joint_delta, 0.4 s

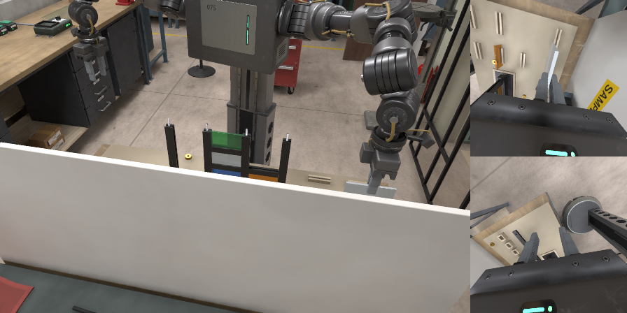R joints 130 57 -124 128 -78 17 67, 409 -380 1186, 1 0 -100, -100 1 -1, 41. L joints 116 49 -132 56 -81 26 18, 553 595 1171, 0 1 -100, 97 25 0, 6. Torso joints 886. Base. Camera 1230 564 1722, -71 -34 -62, -44 90 1

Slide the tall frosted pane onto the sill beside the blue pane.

R501501500502499500501500 L587504519776512475757495 B500500500
